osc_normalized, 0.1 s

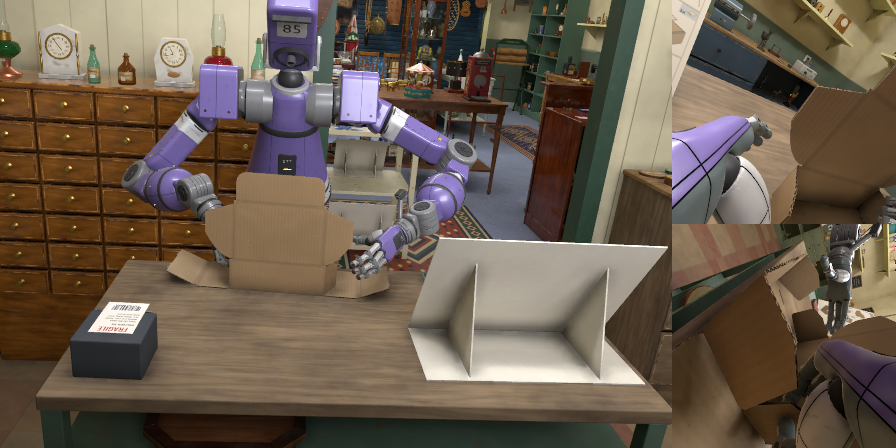R 449 -110 36, 63 1 -78, 6 100 6, 0, tips 16 36 106, 20 50 107, 6 46 61, -10 43 56. L 446 160 86, -7 -91 -40, -100 6 2, 96, tips 15 36 107, 21 -130 107, 4 -130 109, -13 -131 105. Base. Camera 1776 22 630, -94 7 -33, 5 100 7

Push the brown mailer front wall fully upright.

[0.000, 0.000, 0.000, 0.000, 0.000, 0.000, 1.00, 0.000, 0.000, 0.000, 0.000, 0.000, 0.000, 0.000, 0.000, 0.000, 0.000, 0.000, 0.000, -0.046, -0.018, 0.000, -0.004, 0.010, 0.123, -1.00, 0.000, 0.000, 0.000, 0.000, 0.000, 0.000, 0.000, 0.000, 0.000, 0.000, 0.000, 0.000, 0.000, 0.000, 0.000]
